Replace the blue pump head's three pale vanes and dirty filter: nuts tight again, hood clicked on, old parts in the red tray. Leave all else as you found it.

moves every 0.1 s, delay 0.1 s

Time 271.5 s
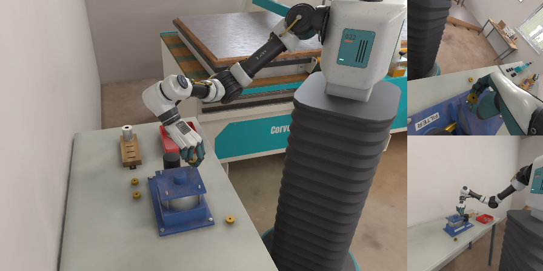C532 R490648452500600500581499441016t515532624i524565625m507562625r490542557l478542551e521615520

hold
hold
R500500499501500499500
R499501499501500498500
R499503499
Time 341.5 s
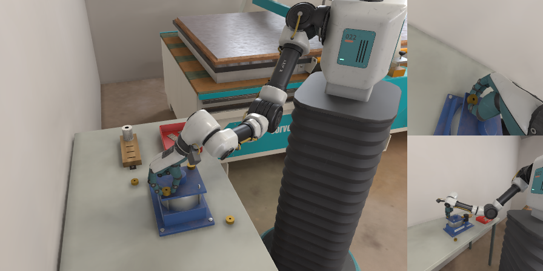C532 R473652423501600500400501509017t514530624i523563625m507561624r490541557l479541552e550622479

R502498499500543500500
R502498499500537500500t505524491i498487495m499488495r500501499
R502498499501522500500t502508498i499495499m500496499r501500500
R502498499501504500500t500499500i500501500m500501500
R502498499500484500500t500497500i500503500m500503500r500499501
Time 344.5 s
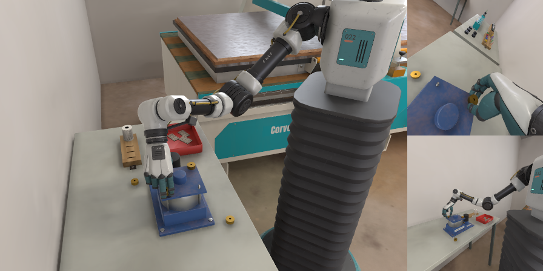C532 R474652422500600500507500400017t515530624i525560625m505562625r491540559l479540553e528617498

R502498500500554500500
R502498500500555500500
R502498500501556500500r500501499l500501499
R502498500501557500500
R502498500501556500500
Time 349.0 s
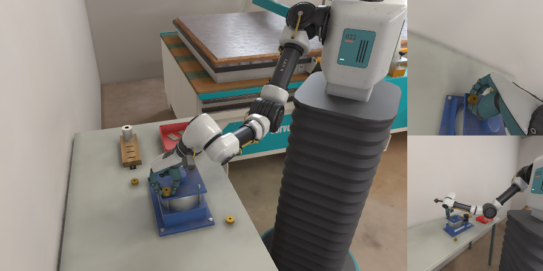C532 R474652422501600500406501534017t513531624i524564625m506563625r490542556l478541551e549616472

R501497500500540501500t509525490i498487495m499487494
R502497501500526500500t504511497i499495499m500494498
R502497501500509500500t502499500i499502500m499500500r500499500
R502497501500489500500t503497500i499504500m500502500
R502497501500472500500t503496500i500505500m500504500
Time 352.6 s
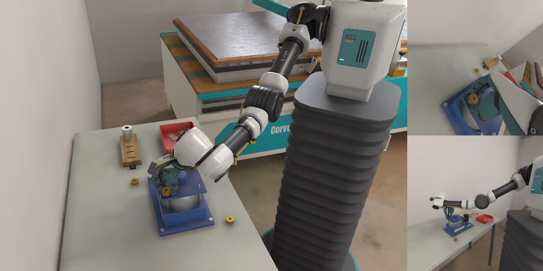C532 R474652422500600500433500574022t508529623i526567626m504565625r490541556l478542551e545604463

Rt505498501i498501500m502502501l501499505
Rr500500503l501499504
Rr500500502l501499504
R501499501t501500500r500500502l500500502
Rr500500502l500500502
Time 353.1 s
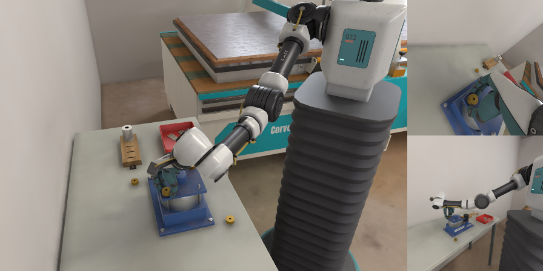C532 R474652422500600500433500574032t514523624i524570626m506571626r490540563l479539558e545604463

Rr500500502
Rr500500502
R502498501
hold
R502492501
R501482501
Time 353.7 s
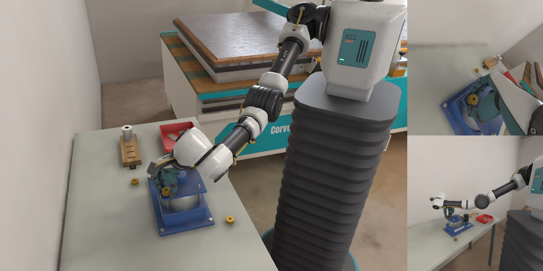C532 R473652422500600500433500574032t515523624i524570626m506570626r490540566l479539560e545604464

R504482501500494500500
R507488501500486500500
R512493501500478500500
R514492501500471501500
R517493501500466501500
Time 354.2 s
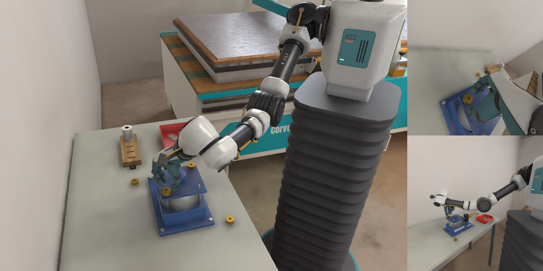C532 R476646423501600500420500560032t515523624i524570626m506570626r490540566l479539560e548611467

R520493501500463500500
R521493501500461500500
R522495501500460500500
R523499501500460500500
R524501501500461500500
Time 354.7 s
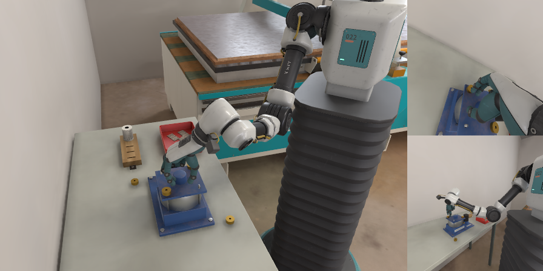C532 R487643423500600500401500487032t515523624i524570626m506570626r490540566l479539560e560629483

R523504501500462500500
R522507501500464500500
R521509501500467500500
R521510501500469500500
R520511501500472500500
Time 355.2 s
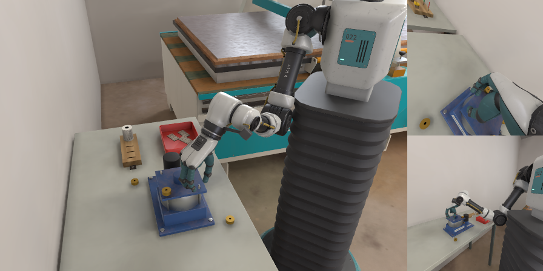C532 R497647424500600500427500432032t515523624i524570626m506570626r490540566l479539560e562634493

R519511501500474499500
R519511501500476499500
R519511501500478500500
R518511501500480500500
R517511500499481500500
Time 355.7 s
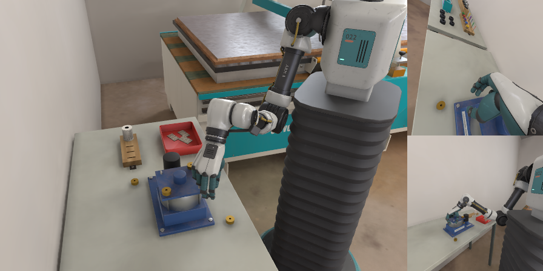C532 R507654424500600500467500406032t515523624i524570626m506570626r490540566l479539560e561637502

R518514501500482500500
R519518501500482499500
R518525500500482499500
R516532501500482500500
R512530501500487500500
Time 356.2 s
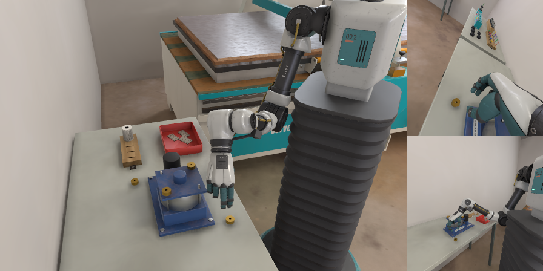C532 R517664424500600500501500400032t515523624i524570626m506570626r490540566l479539560e562638506

R507522500500492500500
R504513500
R502505500
R501501500
R501499500
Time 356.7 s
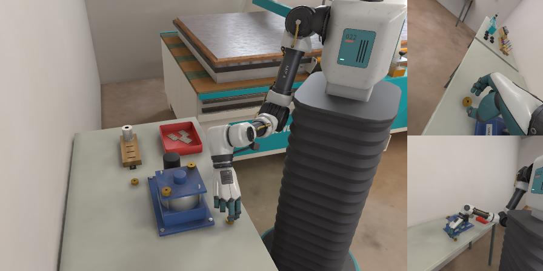C532 R520675425500600500515500401032t515523624i524570626m506570626r490540566l479539560e564639508

hold
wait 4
R501498499
hold
R501499499
hold
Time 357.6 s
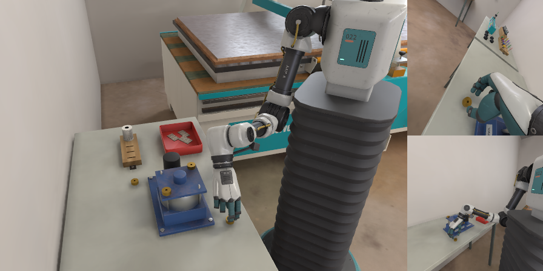C532 R520675424500600500515500401032t515523624i524570626m506570626r490540566l479539560e564639507

hold
R501507500
R501515501
R501517501
R501513500t500505501i500494500m500494500
R501508500t500511501
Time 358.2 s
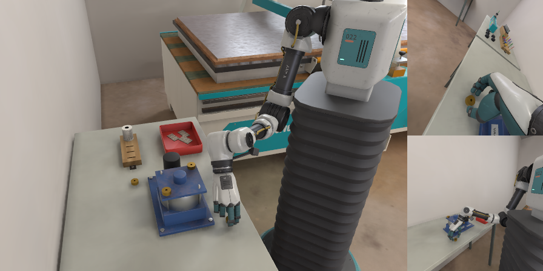C532 R520680425500600500515500401032t515523624i524570626m506570626r490540566l479539560e564639508

R501503500t500507500i500494500m500494500
Ri500494500m500494500
Rt501512496i499493498m500494497r500500499l500500499
Rt503526491i498488496m499489495r500500497l500500497
Rt505536484i497485493m499486492l501500497
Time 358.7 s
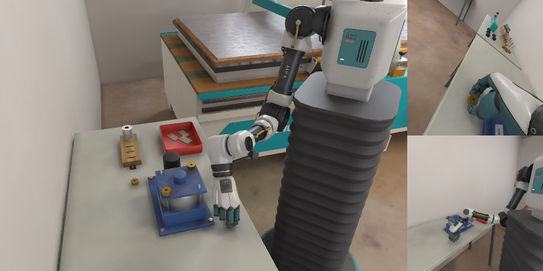C532 R520683424500600500515500401020t514528625i524563626m506563626r490540566l479539560e564639508

R501498500t505534485i497484494r500500497
R501494500i498482493m500485493r500500497l501501498
R501487500500498500500i498481493l501500498
R499473500500493500500r500500497l500500498
R496460501500488500500l500500498
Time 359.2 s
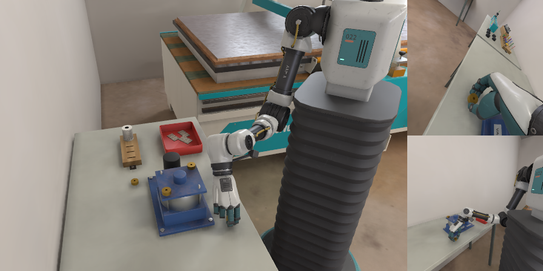C532 R520681425500600500516500401017t515532624i525564625m507563625r490540561l479540555e564639508

R488449502500483500500r500501497l500500498
R481441503500480500500
R474442505500479500500l500501498
R470449506500480499500r499501498
R469464507500483499500
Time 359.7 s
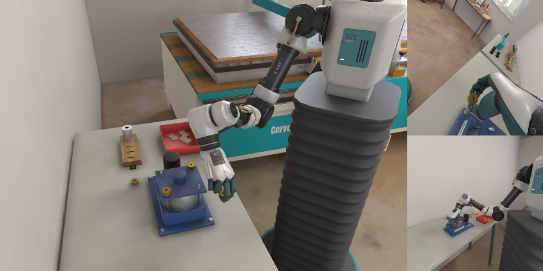C532 R512655426499600500546500411017t515532624i525564625m507563625r491541558l479540553e545631504

R472480506500487500500
R477495505500490500500r500502499l500501499
R483503504500492500500
R490503503
hold
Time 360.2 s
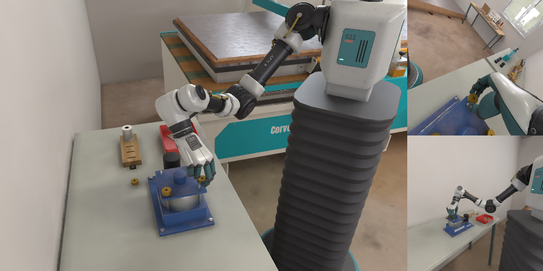C532 R497647429500600500566500424017t515532624i525564625m507563625r490543556l478541551e530620500

hold
hold
R501500501501500500500
R500502501502500499500
R500504500502500499500
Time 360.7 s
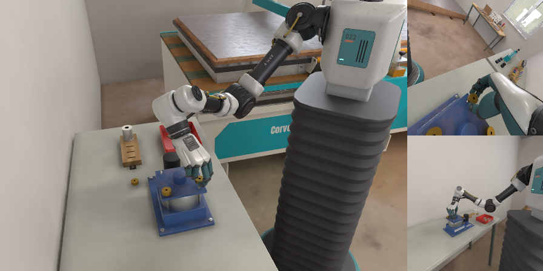C532 R496647429500600500566500425017t515532624i525564625m507563625r490543556l478542551e530620500

R501506500
R502506500
R502505501
R502502501
hold
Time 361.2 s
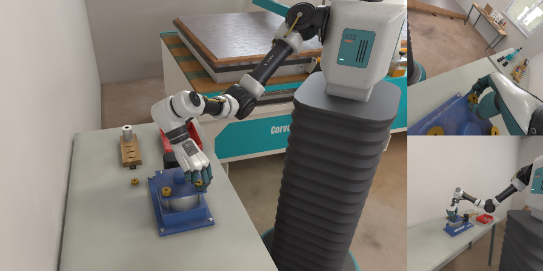C532 R496651429501600502566501425017t515532624i525564625m507563625r490543556l478542551e531620499

hold
R503498500499505501500t505532486
R504498500498513502500t505531487m499486494
R503499500498529502500
R503499500499545501500t506530488i497483494
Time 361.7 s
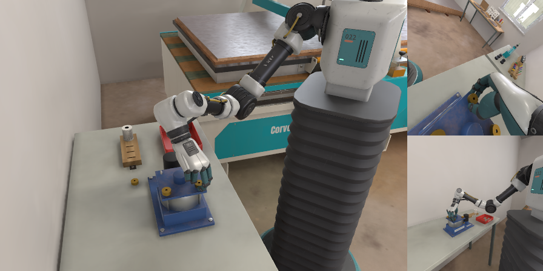C532 R496651429500600501559501419017t514531624i524563625m507563625r490543556l478542551e532622502

R503499500500552500500t506529488i497484494m499487494
R503499499500553500500t506528489i497484495m499487495
R502499499500554500500i497485495m499488495
R502499499499553500500
R502499499500552501500t505527490
